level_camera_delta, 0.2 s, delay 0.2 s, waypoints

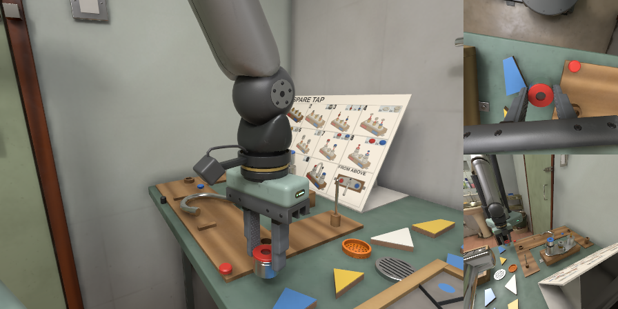R 40 227 335, 0 100 0, -66 0 75, 37. Base. Camera 285, -1 23 97, 100 4 0

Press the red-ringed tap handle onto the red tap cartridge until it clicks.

R502440563500500501489 B500500500
